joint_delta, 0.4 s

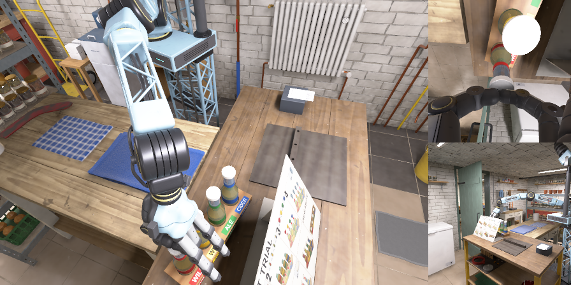R joints -46 70 26 37 -37 64 -45, 692 774 200, 26 9 -96, -34 94 0, 0, tips 0 -12 154, 30 120 161, 0 7 156, -30 119 162. Torso joints 648. Base. Camera 743 1008 776, -47 -48 -74, -65 76 -8

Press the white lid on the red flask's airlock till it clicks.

R500492500506502502501500t500501502i500488509m500499501r500490507 B500500500
